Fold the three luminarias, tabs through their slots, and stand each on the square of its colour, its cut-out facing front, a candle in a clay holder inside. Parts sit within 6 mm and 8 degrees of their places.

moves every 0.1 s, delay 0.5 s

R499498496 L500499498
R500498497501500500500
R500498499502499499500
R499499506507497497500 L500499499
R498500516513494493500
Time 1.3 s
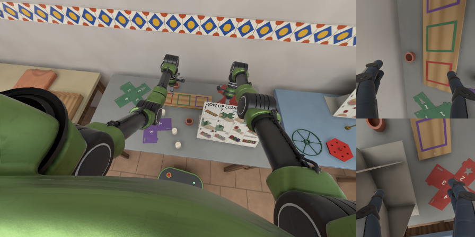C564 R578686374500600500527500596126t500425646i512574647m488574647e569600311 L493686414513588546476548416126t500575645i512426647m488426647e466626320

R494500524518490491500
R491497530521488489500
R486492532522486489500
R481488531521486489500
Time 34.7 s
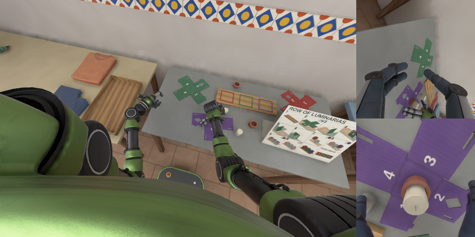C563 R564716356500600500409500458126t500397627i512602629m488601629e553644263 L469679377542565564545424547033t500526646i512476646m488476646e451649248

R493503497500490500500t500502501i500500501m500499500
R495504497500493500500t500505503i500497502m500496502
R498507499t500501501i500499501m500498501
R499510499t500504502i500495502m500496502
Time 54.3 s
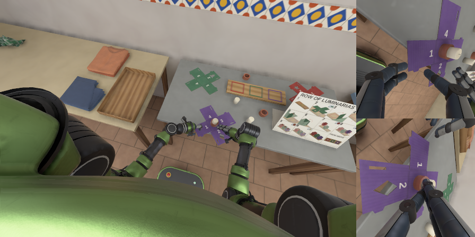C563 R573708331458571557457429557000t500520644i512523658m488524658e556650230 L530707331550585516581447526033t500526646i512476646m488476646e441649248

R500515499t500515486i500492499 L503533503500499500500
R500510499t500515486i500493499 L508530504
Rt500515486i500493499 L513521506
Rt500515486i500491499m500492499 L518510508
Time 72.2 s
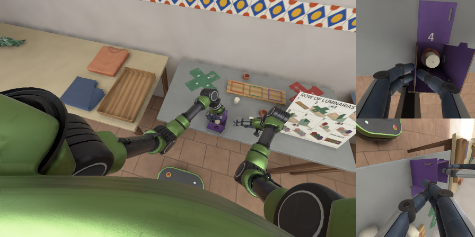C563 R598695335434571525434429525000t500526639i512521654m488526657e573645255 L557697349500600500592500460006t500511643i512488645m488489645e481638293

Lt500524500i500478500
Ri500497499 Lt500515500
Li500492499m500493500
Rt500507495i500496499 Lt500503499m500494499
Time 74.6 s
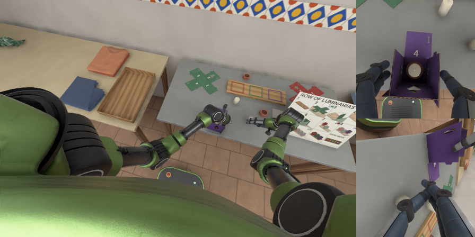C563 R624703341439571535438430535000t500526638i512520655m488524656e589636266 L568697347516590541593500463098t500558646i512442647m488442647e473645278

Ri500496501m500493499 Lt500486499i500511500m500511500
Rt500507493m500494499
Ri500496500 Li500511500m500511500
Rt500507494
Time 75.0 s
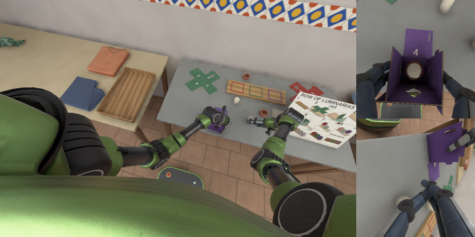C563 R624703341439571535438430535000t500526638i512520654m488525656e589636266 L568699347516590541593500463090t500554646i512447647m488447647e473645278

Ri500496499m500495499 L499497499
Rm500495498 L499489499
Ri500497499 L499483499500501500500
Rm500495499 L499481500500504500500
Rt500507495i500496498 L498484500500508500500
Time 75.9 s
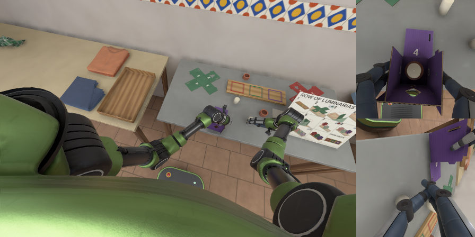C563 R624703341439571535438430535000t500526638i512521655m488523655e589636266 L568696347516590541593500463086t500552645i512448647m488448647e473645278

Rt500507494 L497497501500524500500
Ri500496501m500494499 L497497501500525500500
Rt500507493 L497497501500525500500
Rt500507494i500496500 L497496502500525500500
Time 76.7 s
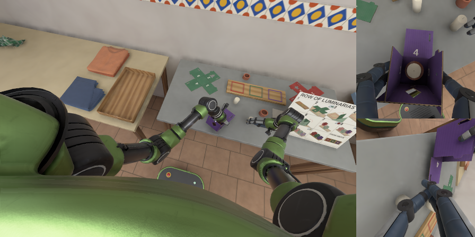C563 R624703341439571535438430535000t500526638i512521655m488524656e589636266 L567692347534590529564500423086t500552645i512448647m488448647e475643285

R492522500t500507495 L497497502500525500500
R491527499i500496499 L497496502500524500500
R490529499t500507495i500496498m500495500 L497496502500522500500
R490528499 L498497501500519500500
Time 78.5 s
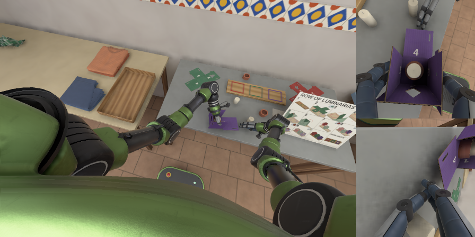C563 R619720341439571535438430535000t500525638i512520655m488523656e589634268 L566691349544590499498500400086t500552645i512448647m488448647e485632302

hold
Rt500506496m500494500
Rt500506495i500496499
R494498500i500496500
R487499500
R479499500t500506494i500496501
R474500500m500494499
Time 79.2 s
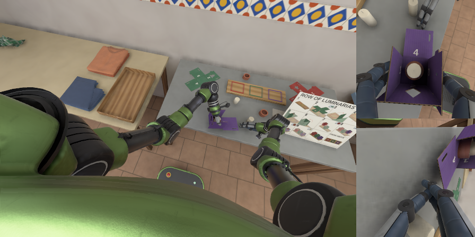C563 R619720341439571535438430535000t500527638i512521654m488525656e589635268 L566691349544590499498500400086t500552645i512448647m488448647e485632302

R474499500m500494498
R477499500
R485493500i500496499
R492485500m500495500
R496479499t500507495 L500502499
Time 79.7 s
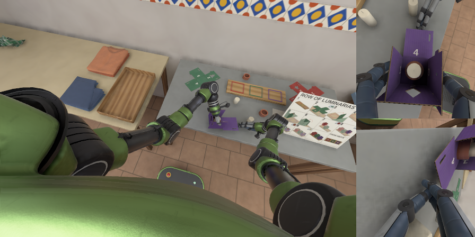C563 R616720342439571535438430535000t500526638i512521655m488525656e586636267 L566691349544590499498500400086t500552645i512448647m488448647e485632302

R497476499i500496499 L499506499
R494477499 L499510499
R490477500t500507495i500496498m500494500 L499512499
R485480500 L499513499
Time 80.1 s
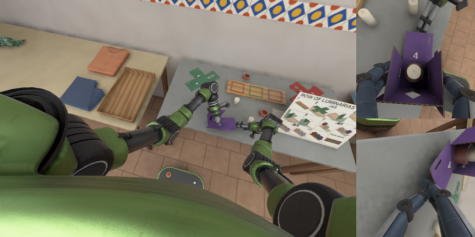C563 R609719342439571535438430535000t500526638i512521655m488523655e581639264 L566691349544590499498500400086t500552645i512448647m488448647e485632302

R482481500m500494500 L499512499
R479483500m500494500 L499512499
R475484499i500496500 L498511499
R472483499t500506494m500492499 L498508499
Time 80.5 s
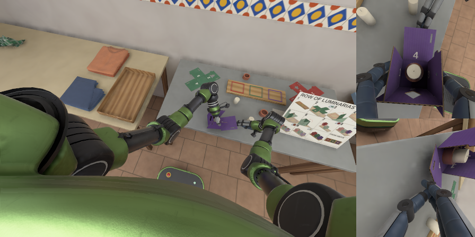C563 R608712342439571535438430535000t500526638i512520655m488524656e579641261 L566693349544590499498500400086t500552645i512448647m488448647e485632302

R470483499i500496501m500494499
R472486500m500493498 L499501499
R477490500t500507494
R481494500i500497499
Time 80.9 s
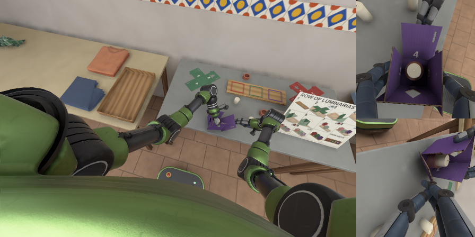C563 R603706342439571535438430535000t500526638i512520654m488525656e576643259 L566697349544590499497500400086t500552645i512448647m488448647e486631302

R484496500
R485497500
R486497500m500495500
R489497500t500507495i500497499
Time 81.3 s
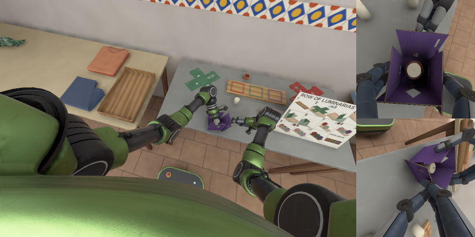C563 R592700342439571535438430535000t500525638i512520655m488523656e570645255 L566699349544590499498500400086t500552645i512449646m488448647e486631303

R493498499i500497499
R501498498i500498499
R511497496i500498500m500495500
R522494494i500498501
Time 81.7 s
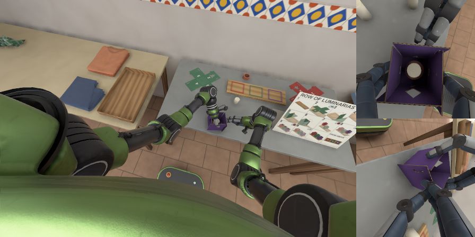C563 R588699343439571535438430535000t500526638i512520655m488523655e568646254 L566699349544590499498500400086t500552645i512449646m488448647e486631303

R531491492t500507494i500497501
R533491492m500493499
R528492493m500494499
R517495495i500496499m500493498
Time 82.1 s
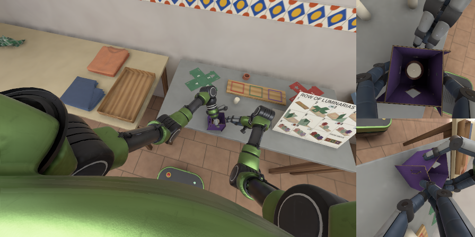C563 R586698343439571535438430535000t500525639i512517653m488524656e568646253 L566699349544590499497500400086t500552645i512449646m488448647e486631303

R508497497m500495498
hold
Rt500507495m500495499
Rm500494499
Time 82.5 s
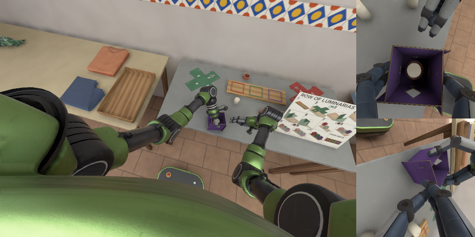C563 R595696341439571535438429535000t500526638i512520655m488525657e571645255 L566699349544590499497500400086t500552645i512449646m488448647e486631303

R499499500i500496499m500494500
R500497499500499499500 L499497499
R502491497500499496500i500496498m500494500 L499489499
R506483494500498492500t500507496 L499479499
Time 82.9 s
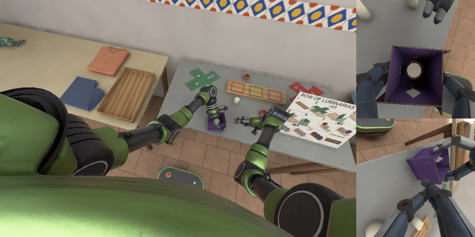C563 R600695339439571535438430535000t500526638i512520655m488524655e573645255 L566699349544590499498500400086t500552645i512449646m488448647e486631303

R509473490501497487500t500507495i500496499m500494499 L499469500
R513465487501495483500t500506495 L498466500500498500500
R515460485501494480500i500496500 L496467501500495500500
R517458484500494478500t500505494i500496501 L495471503500491500500
R517456485500493477500t500506494 L494475507500485500500
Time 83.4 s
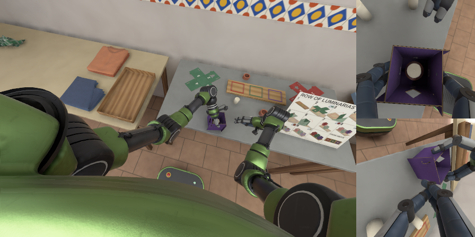C563 R600693338441573534435432534000t500526638i512520654m488525656e572645254 L566697348544590499498500400086t500552645i512449647m488448647e486631302

R518456485500493477500m500494498 L493478509500481500500t500486501i500510500m500510500
R518457486501493477500 L492480510500478500500
R518457486501493478500i500496499m500495499 L492480511500477499500
R518457486500494478500m500495500 L492481510500477499500
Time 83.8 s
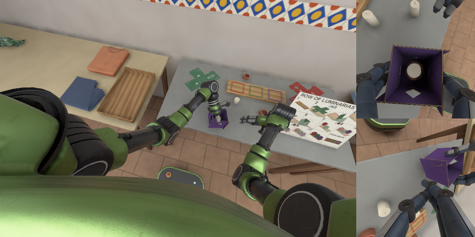C563 R605683335454583532422445530000t500527638i512520654m488525656e570646252 L566687349544590501501500400086t500552645i512449647m488448647e485632301

R518457485500494477500t500507495 L492481511500477499500
R518458485500494477500i500496499 L492482511500477500500
R518459486500493478500m500494500 L493481511500477500500
R517461487500494479500t500507495i500496498 L493481510500477500500
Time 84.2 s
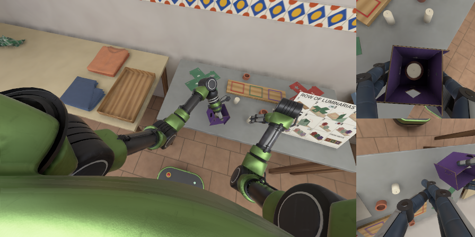C563 R613668330475592530408468523000t500526638i512521655m488523655e568647250 L564680352542590510523500403086t500552645i512448646m488448647e481635298

R515466488500495481500m500494500 L493481510501477499500
R511473490501496485500 L493481511501477499500
R507481493501497490500m500494499 L493481511500477500500
R503489496500498494500i500496500 L493481511500477500500
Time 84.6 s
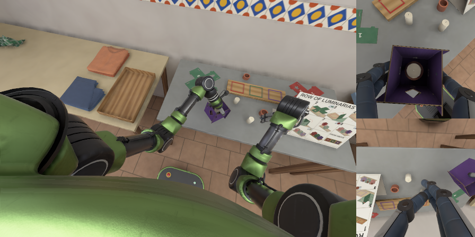C563 R621652324501596529401497514000t500526638i512520655m488524656e567647249 L561673357537590522551500414086t500552646i512448646m488448647e477639294

Rt500506494 L493481511500477500500
Ri500496501 L493481511501477500500
Rm500494498 L493481511501478500500
Rt500507494i500496500 L494482510501479500500
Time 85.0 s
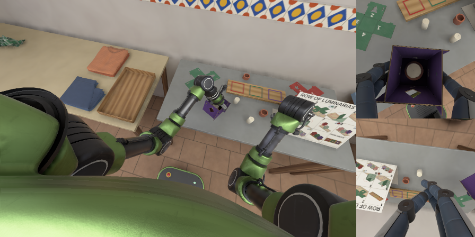C563 R626643321517594530402515509000t500527638i512520654m488525656e566648248 L559667362530590532573500431086t500551646i512448646m488448647e476640292

L494484509500482499500
Ri500496499m500495499 L495487507500485499500
Rt500507495 L496491504500490500500
Rm500495500
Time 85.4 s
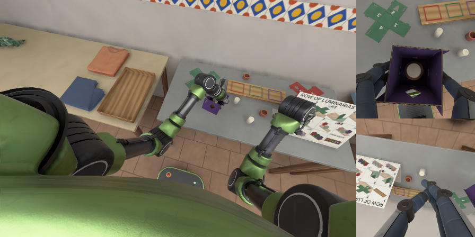C563 R626642321519594529402518508000t500526638i512520655m488524656e565648248 L557661366520590539588500453086t500551646i512448646m488448647e476640291

Ri500496499 L498497500501498500500
Rm500494500
Rm500494500
R499499499t500507495i500496498m500494500 L499499499
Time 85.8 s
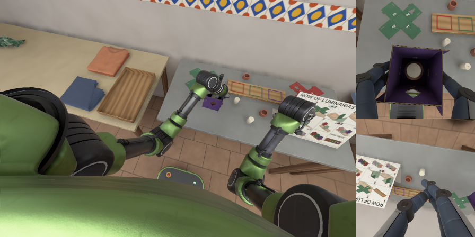C563 R626642321519594529402517508000t500526638i512520655m488523655e565648248 L555657369514590541595499469086t500551646i512448646m488448647e477640291

Rt500507496
Rt500507495i500496499
Rt500506495m500494499
Ri500496500m500491498 L500499499
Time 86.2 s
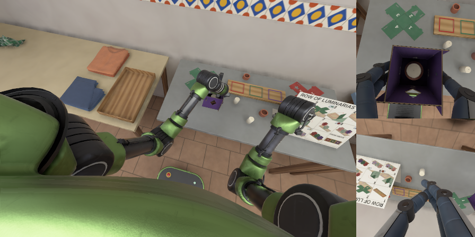C563 R626642321519594529402517508000t500526638i512520655m488524656e565648248 L555656369513590543596500472086t500551646i512448646m488448647e477640291

Rt500505494i500496501m500494499
Rt500506494m500494499
Rm500494499
hold
Ri500496499
Rm500495499
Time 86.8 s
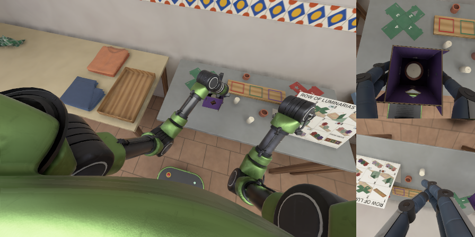C563 R626642321519594529402517508000t500527638i512521654m488524656e565648248 L555656369513590543596500472086t500551646i512448646m488448647e478640291

Rt500507495m500495498 B502498500
Ri500496499 B507492500
Rm500495499 B513485500
Ri500496498 B519479500
Rm500494500 B524473499
Rt500506496m500494500 B530467499
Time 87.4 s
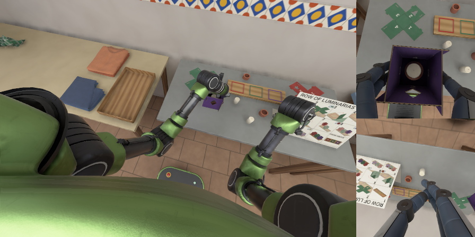C563 R626641321519594530402518508000t500526638i512520655m488523655e566648248 L555656369513590543596500472086t500551646i512448646m488448647e478640291

Rm500494500 B534461499
B538457499
Rt500506495i500496500 B541454499
B544451500
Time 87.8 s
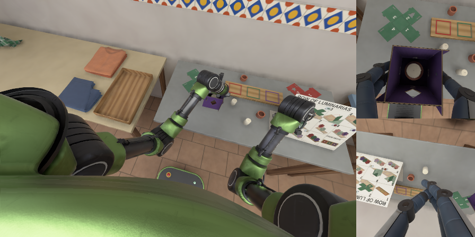C563 R627641322519594529402518508000t500527638i512520654m488524655e565648248 L556656370513590543596499472086t500551646i512448646m488448647e477640291

Rt500506494i500496501 B546449500
Ri500496500 B547447499
Rt500506495m500494499 B547447499
Rm500494498 B547447499
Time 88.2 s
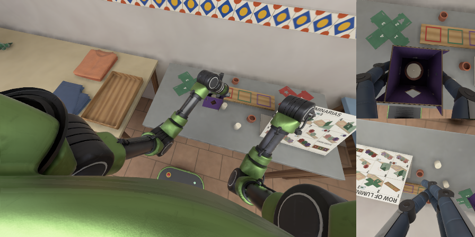C563 R626641321519594529402518508000t500527638i512520654m488525656e563648247 L556656370513590543596500472086t500551646i512448646m488448647e475640290

Ri500496499 B546448499
B544450499
Rm500494500 B542453499
Ri500496499 B539457499
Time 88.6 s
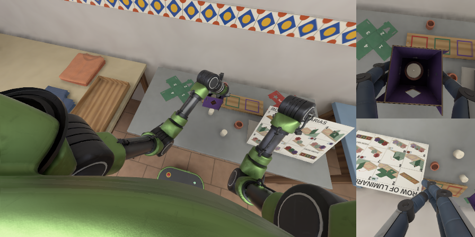C563 R626642321519594529402517508000t500526638i512521655m488524656e565648248 L555657369513590542596500472086t500551646i512448646m488448647e478640291

Rt500506496 B535462499
Ri500496498 B530467500
Rt500506495i500496499m500494499 B525472500
B519478500
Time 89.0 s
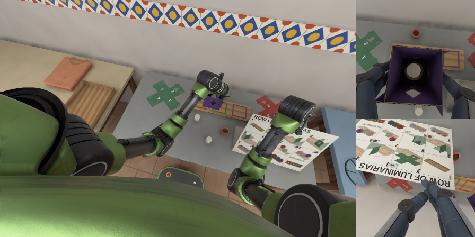C563 R626642321519594529402517508000t500527638i512521655m488524655e562648246 L555657369512590543596500472086t500551646i512448646m488448647e474640290

Ri500496500 L497498498500500500500 B513484499
Rt500506494i500496501 B508491500
hold
hold
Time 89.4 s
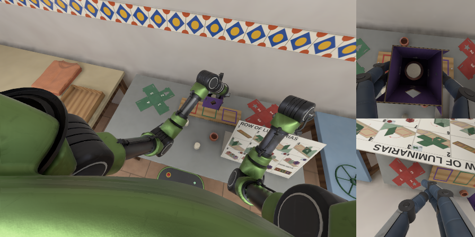C563 R625642321519594529402517508000t500527638i512520654m488524656e562648246 L555657369512590542596500472086t500551646i512448646m488448647e474640290

Rm500494498
Ri500496499m500494499
Rt500507495
hold
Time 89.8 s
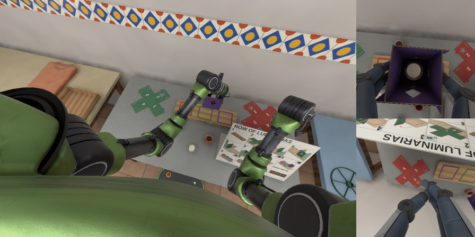C563 R625642321519594529402517508000t500526638i512521655m488524655e564648248 L554657369512590542596500472086t500551646i512448646m488448647e476640291

Ri500496499m500495500
hold
Ri500496498
Rt500507495m500494500
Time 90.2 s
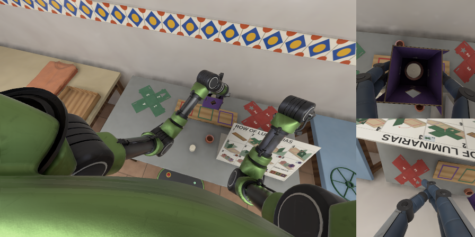C563 R626641321519594529402518508000t500526638i512520655m488523655e566648248 L555656369512590542596500472086t500551646i512448646m488448647e478640292

Rt500507496
Rt500506495
Ri500496500m500494499 L500499499
L506499497
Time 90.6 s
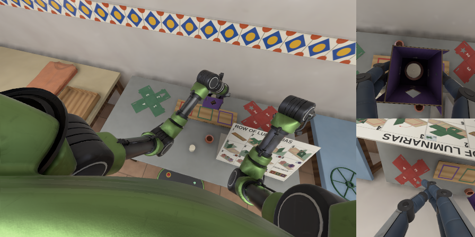C563 R626642321519594529402517508000t500526638i512520655m488524656e565648248 L555657369512590542596500472086t500551646i512448646m488448647e477640291

Rt500506494i500496501 L514500494
Rm500494499 L526501491501500500500
L536503488
Rm500494499 L543503486
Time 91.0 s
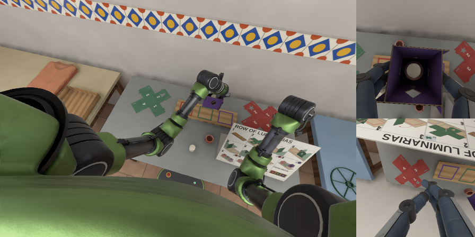C563 R626642321519594529402517508000t500527638i512520654m488525656e565648248 L555657369512590542596500472086t500551646i512448646m488448647e478640291

Ri500496499m500495498 L547503485501500499500
L548503484502500499500
Rt500507495m500495499 L548504484
Ri500496499 L540509486
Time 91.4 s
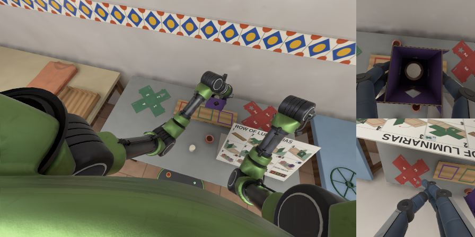C563 R626642321519594529402518508000t500526638i512521655m488524656e566648248 L563657367512590543596500472086t500551646i512448646m488448647e481638291

Rm500495500 L528517490
Ri500496498 L515526494501501499500
Rm500494500 L506533497
Rt500506496m500494500 L501537498
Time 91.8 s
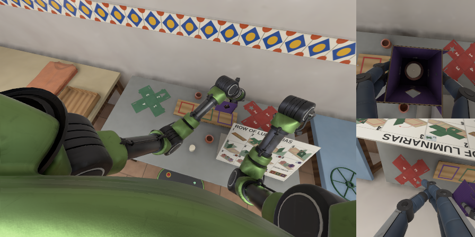C563 R626642321519594529402517508000t500526638i512520655m488523655e565648248 L579659362512589544596501472086t500551646i512448646m488448647e490634292

Rt500506495m500494500 L499539498
Ri500496500 L498538499
Rm500494499 L498537499
Rt500506494i500496501 L498531499
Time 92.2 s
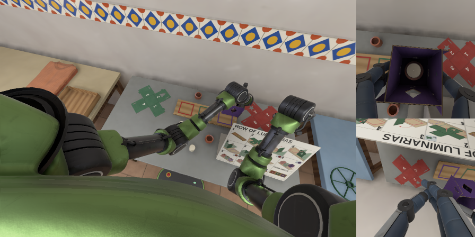C563 R626642321519594529402517508000t500526638i512520654m488524655e565648248 L587665360512589545596501472086t500551646i512448646m488448647e493633291

L499526499
Rm500494499 L499521499
Rt500507494 L499519499
Ri500496499m500495499 L498517499
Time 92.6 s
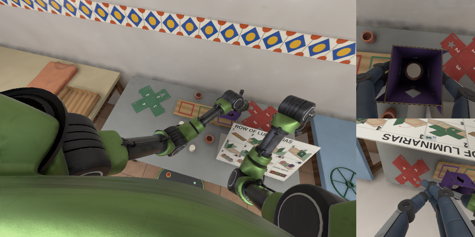C563 R626642321519594529402517508000t500526638i512520654m488525656e565648248 L587679360513589545596500472086t500551646i512448646m488448647e492634290

Rm500495498 L498515499t500488500i500509500m500509500
Rt500507495 L499512499t500495500i500504500m500504500
Ri500497499m500495499 L499509499t500501500i500499500m500499500
Rt500507495 L499506499t500502500i500498500m500498500
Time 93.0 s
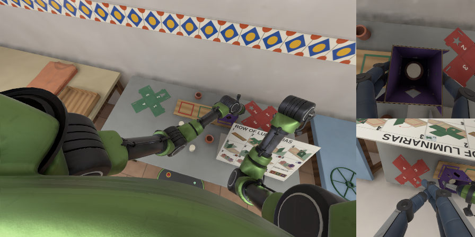C563 R626642321519594529402517508000t500525638i512520655m488523656e565648248 L587688360513588545596500472086t500551646i512448646m488448647e492634290

Lt500503500i500497500m500497500
Rt500507496i500496499m500494500 Lt500504500i500496500m500496500
Lt500511500i500491500m500490500
Rt500506496i500496498m500494500 Lt500512500i500489500m500489500
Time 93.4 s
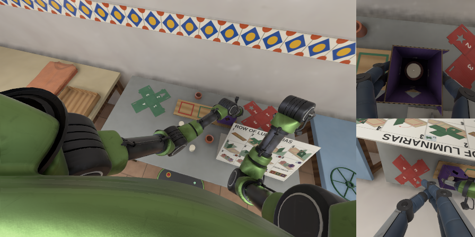C563 R626642321519594529402517508000t500526638i512520655m488523655e565648248 L587694360513588545596500472088t500552645i512447646m488447646e492633290

Ri500496499m500494500 Lm500492500
Rt500505495
Ri500496500
Rt500505494i500496501
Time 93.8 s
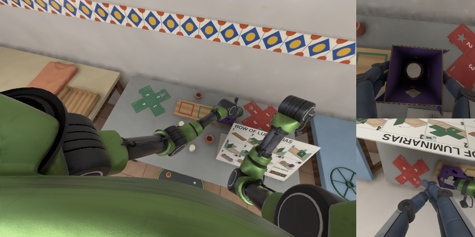C563 R626642321519594529402517508000t500527639i512521654m488524656e565648248 L587695360513588545596500472098t500558646i512442646m488442647e493633290

Rt500506494i500496501
Ri500496500m500494499
hold
Rt500505497i500498500m500497499
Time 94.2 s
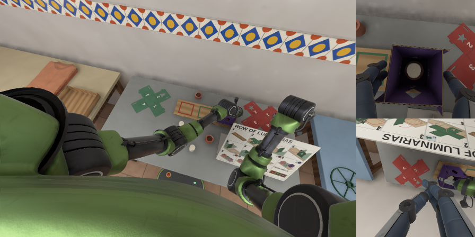C563 R626642321519594529402517508000t500527638i512521654m488525656e565648248 L587695360513588545596500472115t500567645i512434646m488434647e493633290

Rt500484510i500512501m500510500
Rt500451518i500534498m500532497
Rt500418514i500551493m500546494
Rt500412502i500550490m500544491
Rt500440492i500531491m500529491
Rt500469491i500513494
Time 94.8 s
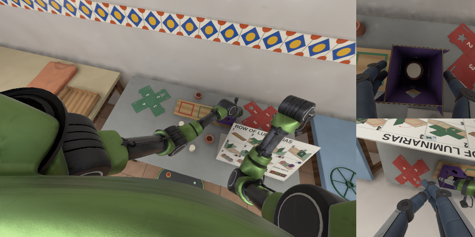C563 R626642321519594529402517508000t500525639i512521655m488524656e565648248 L587695360513588545596500472116t500567645i512434646m488434647e493633290

Rt500486494m500505497
Rt500494497i500500499m500501499
L498496498
Rm500499500 L498489496
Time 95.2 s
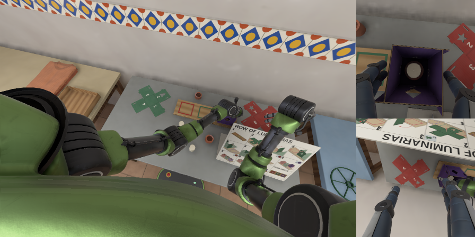C563 R626642321519594529402517508118t500436651i512573648m488571649e565648248 L587695360513588545596500472116t500567645i512434646m488434647e493633290

Rt500501500 L497479494
Ri500499500 L496469491
L494463489500499500500t500493500i500507500m500506500
L489464490499498499500t500488500i500512500m500512500
